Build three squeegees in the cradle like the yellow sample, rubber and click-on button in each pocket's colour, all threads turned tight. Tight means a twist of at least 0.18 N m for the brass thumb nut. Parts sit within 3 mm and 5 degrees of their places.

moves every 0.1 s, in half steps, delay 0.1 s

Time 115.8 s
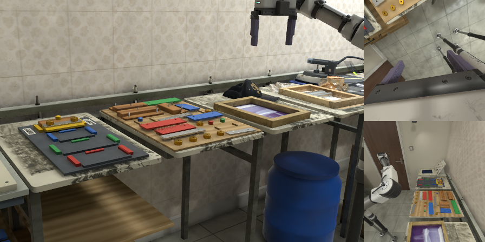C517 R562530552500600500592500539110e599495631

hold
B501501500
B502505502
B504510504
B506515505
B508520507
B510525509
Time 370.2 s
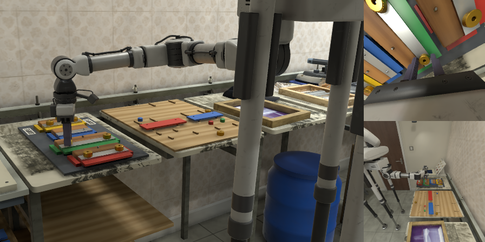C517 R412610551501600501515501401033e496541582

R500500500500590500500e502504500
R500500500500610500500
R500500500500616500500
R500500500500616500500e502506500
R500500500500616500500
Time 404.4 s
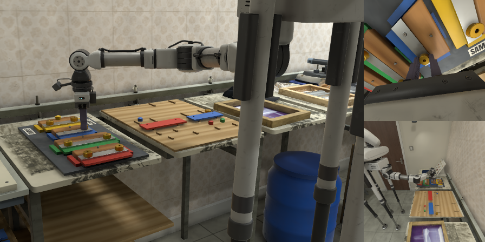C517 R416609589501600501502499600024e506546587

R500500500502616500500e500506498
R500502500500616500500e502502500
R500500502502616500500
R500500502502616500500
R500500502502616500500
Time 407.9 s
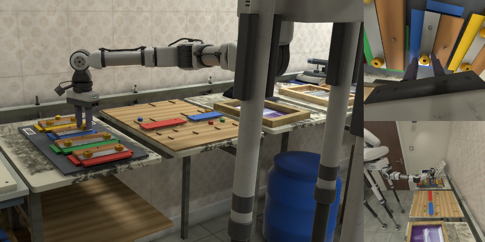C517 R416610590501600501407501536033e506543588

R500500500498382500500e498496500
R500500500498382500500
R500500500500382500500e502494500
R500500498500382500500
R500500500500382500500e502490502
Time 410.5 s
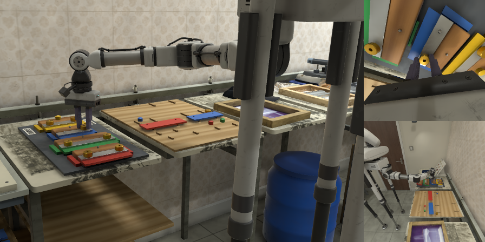C517 R416610589501600501411501545025e506543587

R500500500502616500500
R500500500502616500500e500510498
R500500502502616500500
R500500502500616500500e500502500
R500500500500616500500
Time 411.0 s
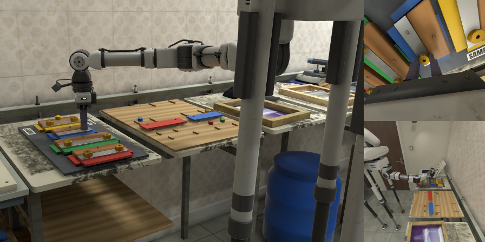C517 R416610589501600501491499600025e506545587

R500500500502616500500
R500500500502616500500e500508498
R500500500502616500500
R500500502502616500500
R500500502500616500500e500510498
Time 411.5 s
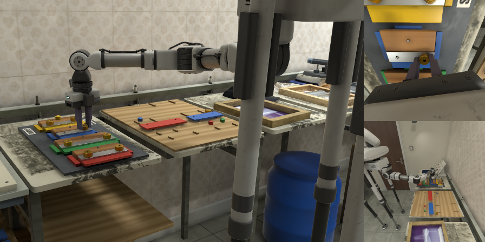C517 R416610589501600501580498560025e506548587

R500500502500616500500
R500500500502616500500e500508498
R500500500502616500500
R500500500500616500500e500508498
R500500500500616500500
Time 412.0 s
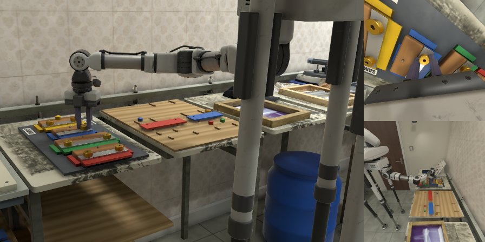C517 R416610589501600501593499463025e506551586

R500500500500616500500e500508498
R500500500500610500510
R500500500500576500508
hold
R500500500500466500500
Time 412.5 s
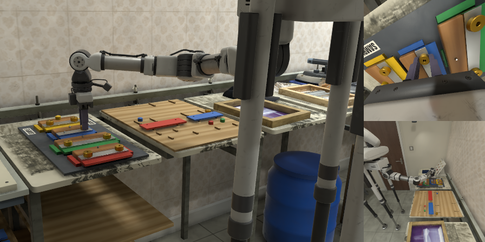C517 R416610589501600501535500406025e506553585

R500500500500414500500e500486504
R500500500500388500500
R500500500500384500500
R500500500500382500500e500486504
R500500500500382500500
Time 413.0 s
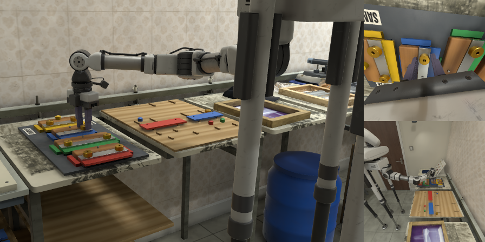C517 R416610589501600501595499468033e506550586

R500498500500382500500e500484504
R500500498500382498500
R500500500500382498500e498484502
R500502500498382500500
R500500500498382500500
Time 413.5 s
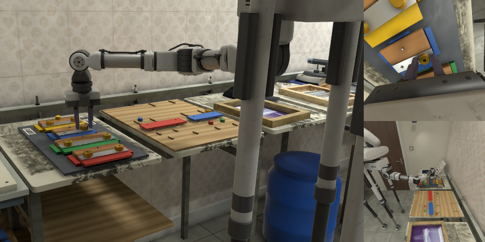C517 R416610589501600501582498557033e506547587

R500500500500382500500e500490502
R500500500500382500500
R500498500500382500500
R500500498500382500500e498490502
R500500500500382500500
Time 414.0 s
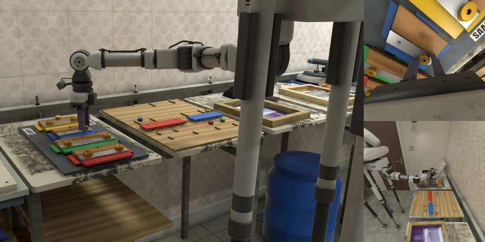C517 R416610589501600501493499600033e506545587

R500500500500382498500
R500500500500382498500e496490500
R500500500500382500500
R500500500500382500500
R500500500498382500500e500496500
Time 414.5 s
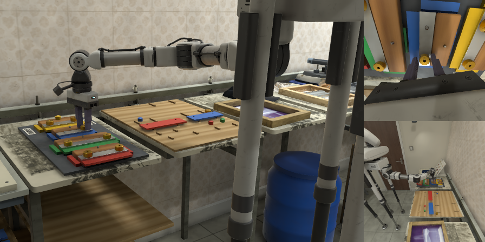C517 R416610590501600501411501545033e506543587

R498500500500382500500
R500500500500382500500e500488502
R500502498500382500500
R500500500500382500500
R500498500500382500500e500496500
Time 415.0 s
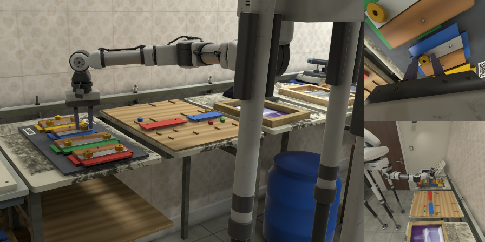C517 R416610589501600501416501446033e506542588

R502500500500382498500
R500500500500390500500e498494500
R500502500498428500500
hold
R500500500500496500500
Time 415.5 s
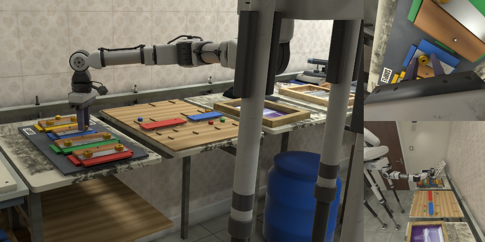C517 R416610589501600501483501401033e506541587

hold
R500500500500500500467
R500500500500506500500
R500500500500518500500
R500500500500554500500e502500500
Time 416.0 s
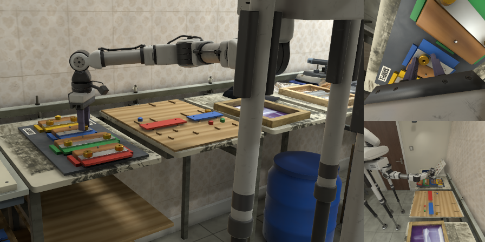C517 R416610589501600501481501402033e506541587

R500500500500590500500
R500500500500610500500e502502500
R500500500500616500500
R500500500502616500500e498502500
R500500500502616500500
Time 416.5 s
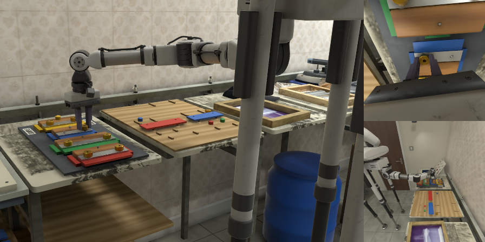C517 R416610589501600501415501448025e506542587

R500500502500616500500e498504500
R500500502500616500500
R500500502502616500500e500502500
R500500500502616500500
R500500500500616500500e500500500
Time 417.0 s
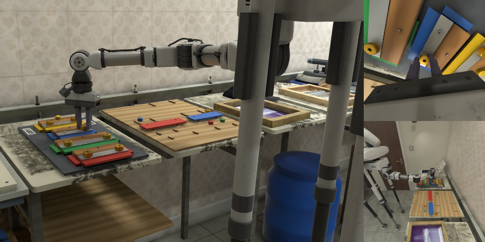C517 R416610589501600501411501545025e506544587

R500500500500616500500
R500500500500616500500
R500498500500616500500e502510498
R500498500502616500500
R500498500502616500500e500502500
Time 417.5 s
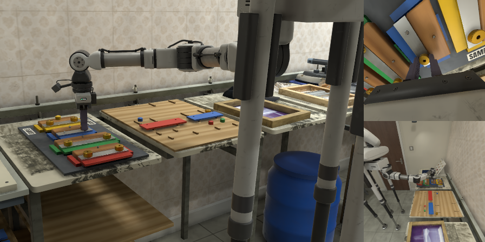C517 R416610590502600501501499600025e506545587

R500500500500616502500
R500500500500616502500
R500500500500616500500e500508498
R500498500502616500500
R500498500502616500500
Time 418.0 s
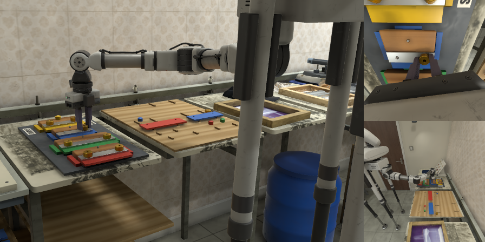C517 R416610589501600501586499551025e506547587

R500500500500616500500e500508498
R500500500500616500500
R500500502500616500500
R500500500500616500500e500510498
R500500502502616500500
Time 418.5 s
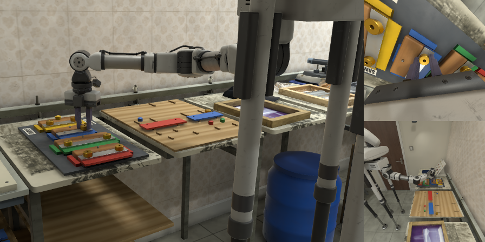C517 R416610589501600501593499463025e506551586

R500498500502616500500
R500498500500610500510e498512496
R500498500500578500508
R500498500500532500500
R500500500500466500500
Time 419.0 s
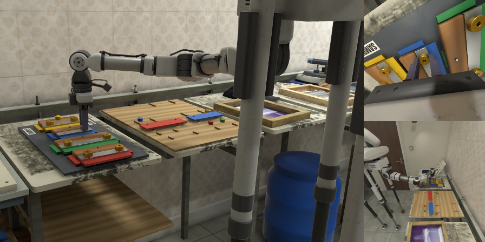C517 R416610589501600501534500406032e506553585

R500500500500414500500e502488504
R500502500500388500500
R500500500500382500500e502486504
R500500500500382500500
R500500500500382500500e500484504
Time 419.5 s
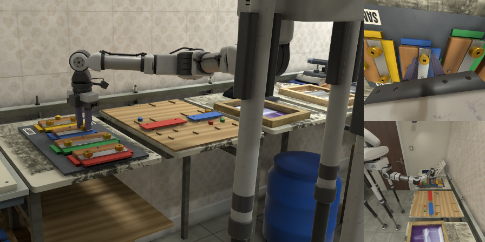C517 R416610589501600501591499458033e506550586

R500500500500382500500
R500500500500382498500
R500500498498382498500e498486502
R500500498498382500500
R500500502500382500500
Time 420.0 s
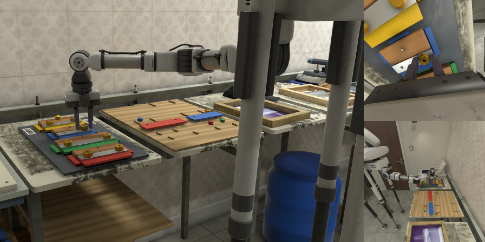C517 R416610589501600501582498557033e506547587

R500500500500382500500e500488502
R500500500500382500500
R500498500500382500500
R500500498500382498500e498492500
R500500498500382498500
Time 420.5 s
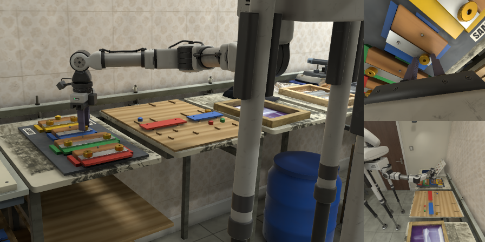C517 R416610589501600501493499600033e506545587

R500500500500382500500e498490502
R500500502498382500500
R500500502500382500500e498490502
R500500498500382500500
R500500500500382500500
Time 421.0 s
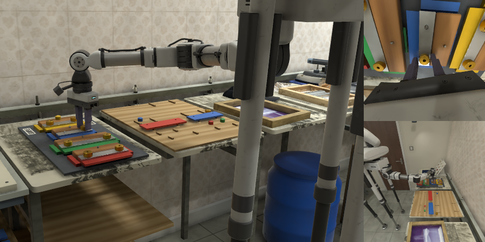C517 R416610589501600501411500545033e506543587

R500500500500384500500e498496500
R500500500500384500500
R500500500500382500500e498492500
R500502500500382498500
R500500500500382500500e498488502
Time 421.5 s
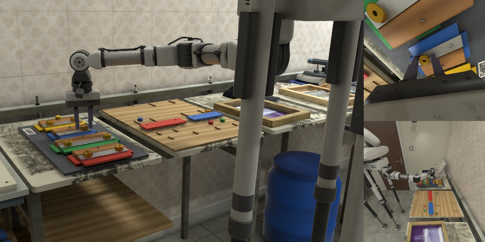C517 R416610589501600501416501446033e506542587

R500500500500382500500
R500498502500390500500
R500500500500428500500
R500502498500470500500
R500500500
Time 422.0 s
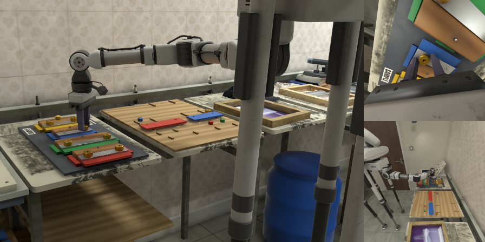C517 R416610589501600501483502401033e506541588

hold
R500500500500502500467
R500500500500506500500
R500500500500518500500
R500500500500554500500e498496500
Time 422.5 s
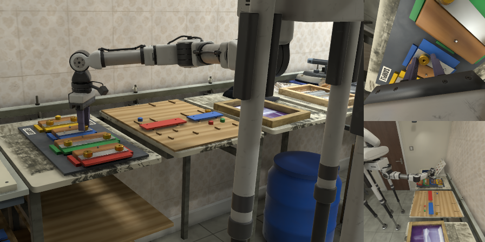C517 R416610589501600501479502402033e506542588

R500500500500590500500
R500500500500610500500
R500500500500614500500e500500500
R500500500500616500500
R500500500500616500500
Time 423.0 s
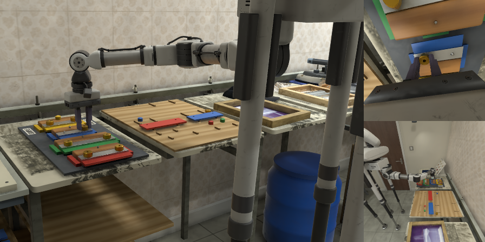C517 R416610589501600501410502456024e505542587

R500500500500616500500e502508498
R500500500502616500500
R500500500502616500500e500500500
R500500500502616502500
R500500500500616502500
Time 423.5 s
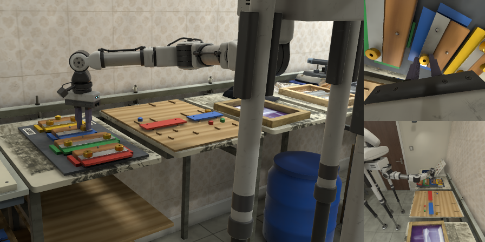C517 R416610589501600501415501553024e506543587

R500500502500616500500e500508498
R500500502500616500500
R500500500502616500500e500500500
R500500500502616500500
R500500500502616500500
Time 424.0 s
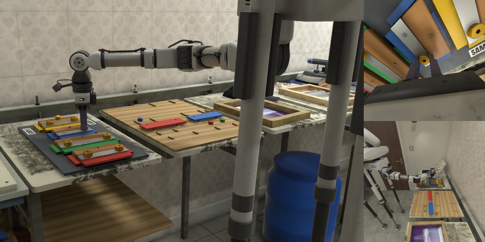C517 R416610589501600501501499600024e506545587

R500500502500616500500e500508498
R500500500500616500500
R500500500502616500500e500502500
R500500500502616500500
R500500502502616500500
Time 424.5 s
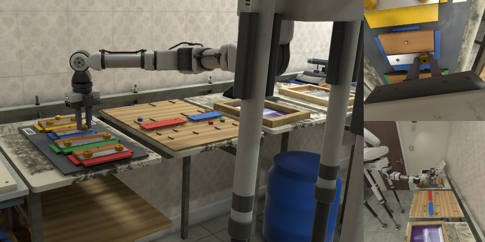C517 R416610589501600501586499552024e506547587

R500500502502616500500e498508498
R500500500502616500500
R500500500500612500500
R500500500500500500500e500500500
hold
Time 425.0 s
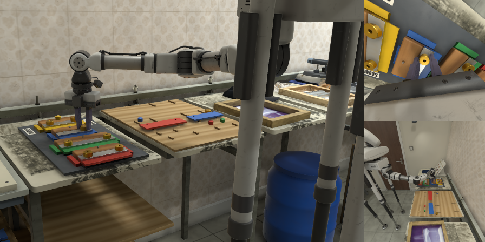C517 R416610589501600501598499480025e506550586

hold
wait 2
R500500498500500500500
R500500498500514500500
R500500498500530500500
R500500500500532500500
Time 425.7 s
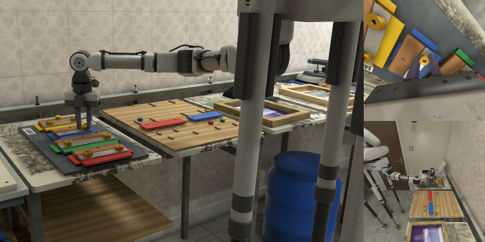C517 R416610589501600501599499487025e506549586

R500500500500526500500
R500500500500516500500
hold
hold
R500500500500502500510
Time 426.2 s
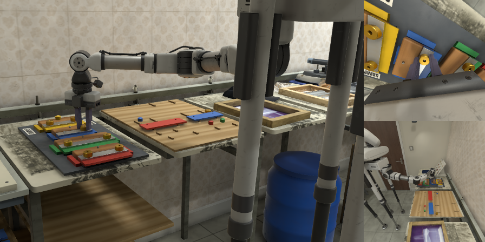C517 R416610589501600501596499473025e506550586

R500500500500502500508
hold
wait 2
R500500500500502500500
hold
hold
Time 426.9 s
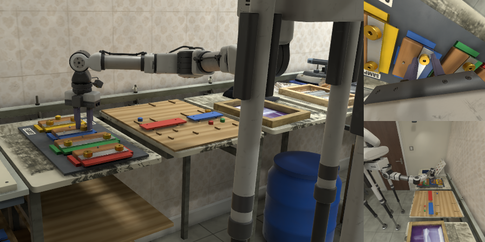C517 R416610589501600501596499472033e506550586

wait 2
R500500500500460500500
R500500500500420500500e500486504
R500500500500400500500
R500496500500406500500
R500482500498438500500
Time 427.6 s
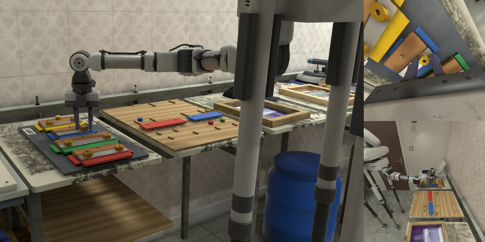C517 R416610589501600501595499532033e506548587

R502464502500474500503
R515454512500490500500e513474511
R530454521500486500500e528470519
R554464540500476500500
R572476554500468500500
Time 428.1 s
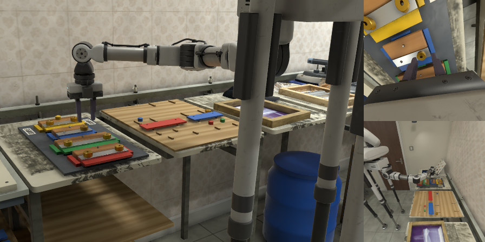C517 R420601592501600501588499548036e512543591

R583488564500464500500
R585496564500462500500e584498525
R585502564500462498500e580494521
R585500564500462498500e579494517
R585500564500462500500e579500513
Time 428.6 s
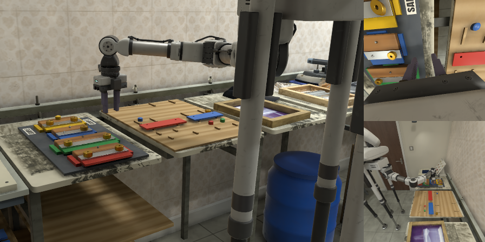C517 R441599608501600501568499574036e533542597

R585500564500462500500e573496510
R585502564500462500500e572498506
R585500564500462498500e566494503
R585500566500462500500e564492501
R585500564500462500500
